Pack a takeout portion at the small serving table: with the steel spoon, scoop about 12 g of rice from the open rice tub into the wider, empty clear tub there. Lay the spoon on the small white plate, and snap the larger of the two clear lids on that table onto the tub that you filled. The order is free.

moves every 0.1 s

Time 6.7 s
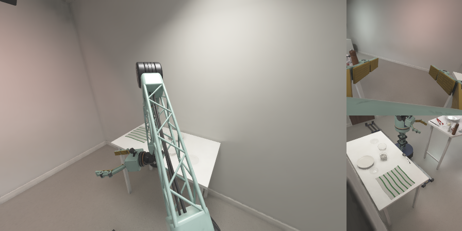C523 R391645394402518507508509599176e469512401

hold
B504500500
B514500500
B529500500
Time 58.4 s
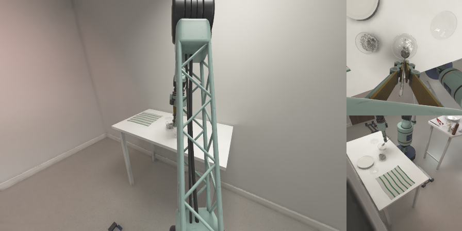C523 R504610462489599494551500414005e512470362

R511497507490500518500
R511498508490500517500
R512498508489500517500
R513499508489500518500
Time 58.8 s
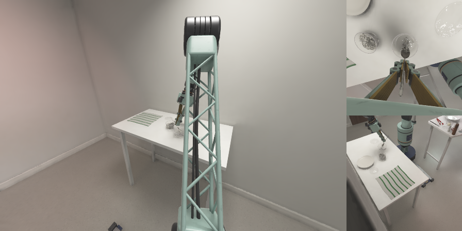C523 R509609465468593480551500414005e523478374

R514499507490501518500
R514500507490501518500
R513501507490500518500
R513503508489500519500
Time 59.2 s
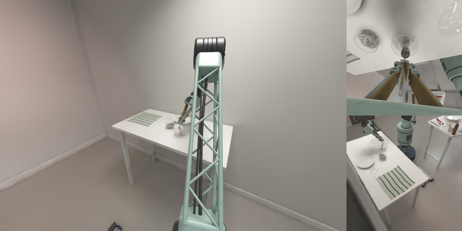C523 R513608468450581471551500414005e535490387

R513504508489500519500
R514505508489500518500
R512504507490500517500
R510502505491500515500
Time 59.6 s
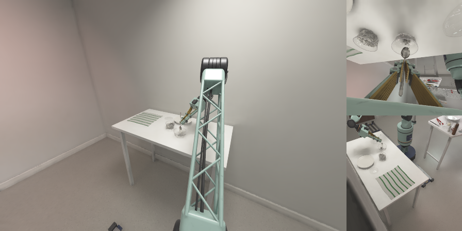C523 R519610471432561459551500414005e547507401

R504494502
R498486499499501501500
R491477495504500493500
R486474497508500488500
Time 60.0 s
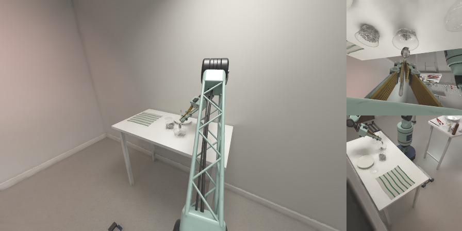C523 R517603471431560460551500414005e548508401

R480479507508499487500
R474486520506498490500
R468495533503496493500
R465499539502496497500
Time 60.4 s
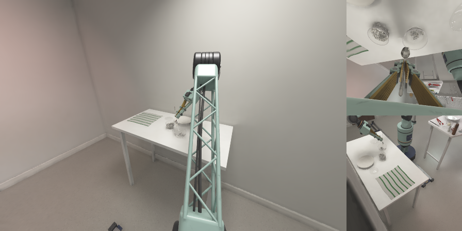C523 R506598480443573462554499416005e537502399

R463501543502497498500
R464501543502498499500
R464501542503498499500
R466502539503498500500
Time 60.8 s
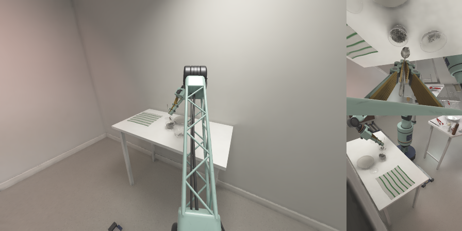C523 R492598497448576461559499419005e527516412

R474502530502499501500
R484502520501500501500
R492501510
R497501505
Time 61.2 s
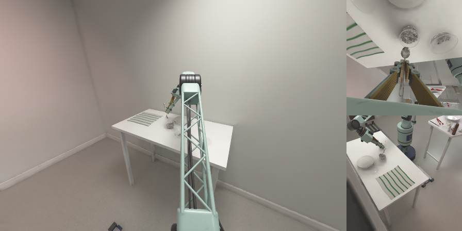C523 R485598504449577461560499420005e522527419

R499501502
R500500501500500501500
R500500500
hold
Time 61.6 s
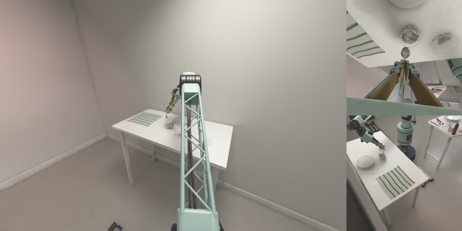C523 R485598505448576462559500420005e522527420

hold
R501508501
R502517501499500501500
R502526501500500500500
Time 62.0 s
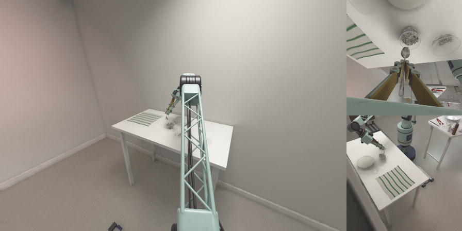C523 R486603505448576461560500420005e522528420

R501528500501500498500
R498523498505500493500
R496517497509500488500
R494511495513500484500
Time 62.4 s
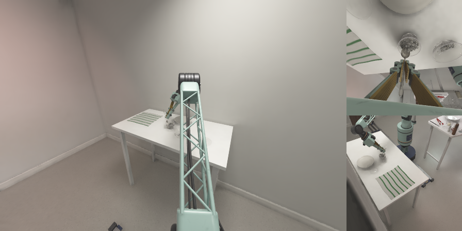C523 R485611504452580464560500420005e520525418

R493508495514500482500
R493507495514500481500
R494507496513500481500
R494507496513500482500
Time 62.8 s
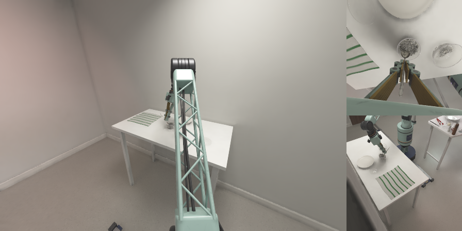C523 R482616503472594479559500419005e510507406

R495507496513500482500
R495507496513500482500
R496507497513500482500
R496506498512499483500
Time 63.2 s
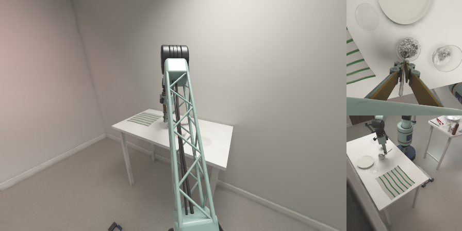C523 R480620501497600498559500419006e500496394

R496504498512499483500
R496503498512500483500
R496501497513500483500
R495500497512500483500
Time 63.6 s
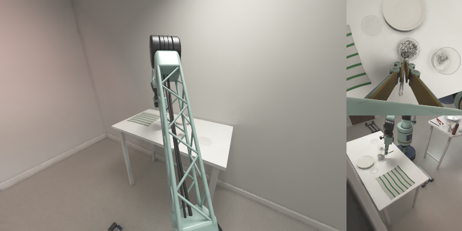C523 R479621500519597514559500420005e490489385

R494500496512500484500
R494501497512500484500
R494501497512500483500
R494500497512500483500
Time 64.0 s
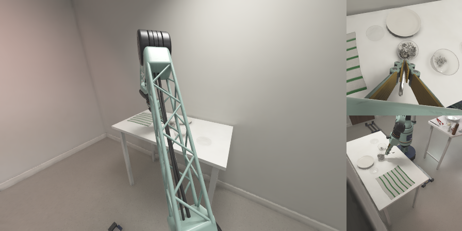C523 R477622499536589527560501420005e480487379

R494498496511500483500
R495495495511500485500
R495491492510501486500
R500491483507501490500
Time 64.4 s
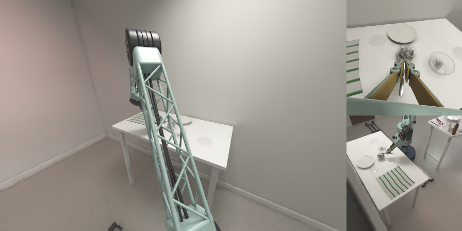C523 R475620496554573541559501420005e470487376

R506493474504502493500
R513495465502503497500
R515497459499504500500
R517498456498505501500
